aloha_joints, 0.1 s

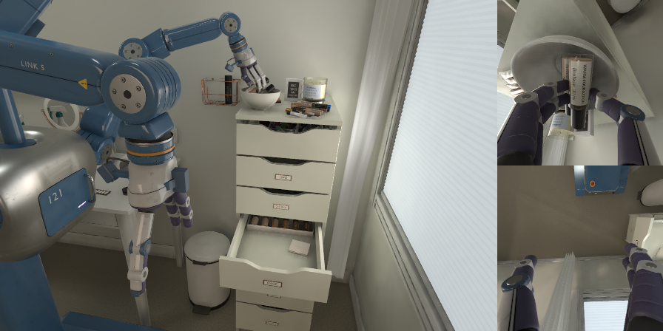R joints 161 0 79 0 -82 -90, 547 -225 466, 0 0 -100, 0 100 0, 126, tips 0 -75 146, 12 74 147, -12 74 147. L joints 164 29 53 -37 -80 -63, 571 545 585, 36 26 -89, -69 72 -7, 24, tips 0 20 145, 12 -22 146, -12 -21 147. Torso joints 616. Camera 730 -550 760, -15 90 -41, 98 17 2
[2.861, 0.503, 0.934, -0.642, -1.392, -1.093, 0.19, 0.000, 0.020, 0.145, 0.012, -0.022, 0.146, -0.012, -0.021, 0.147, 2.811, 0.001, 1.372, -0.001, -1.423, -1.571, 1.00, 0.000, -0.075, 0.146, 0.012, 0.074, 0.147, -0.012, 0.074, 0.147, 0.616]

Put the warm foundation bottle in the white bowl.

[2.867, 0.510, 0.956, -0.650, -1.376, -1.084, 0.08, 0.000, 0.001, 0.138, 0.012, -0.004, 0.140, -0.012, -0.004, 0.141, 2.808, 0.000, 1.368, 0.000, -1.424, -1.571, 1.00, 0.000, -0.075, 0.146, 0.012, 0.074, 0.147, -0.012, 0.074, 0.147, 0.616]
